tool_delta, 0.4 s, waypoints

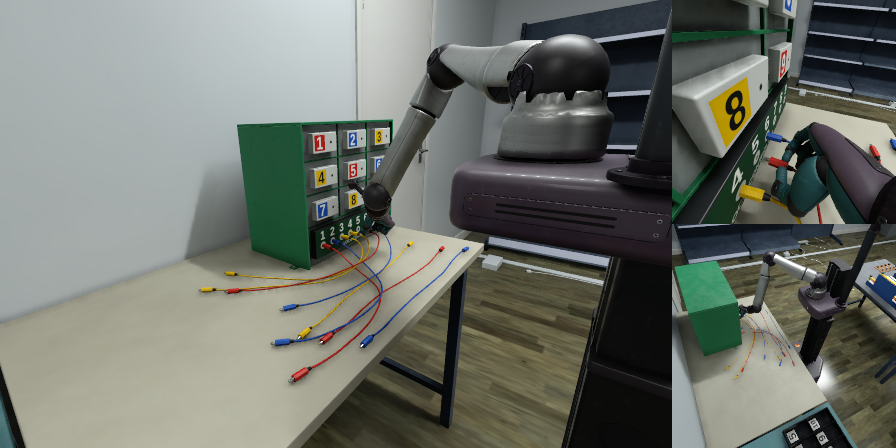R 97 362 1010, -36 86 37, 67 -4 74, 2, tips 20 34 106, 18 57 109, 7 45 63, -10 43 57, -22 42 51. Base. Camera 418, -1 31 95, 100 3 0

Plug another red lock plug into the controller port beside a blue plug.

R512499507500500500498t500505498i501495497m500500500r500500500l500500500 B500500500
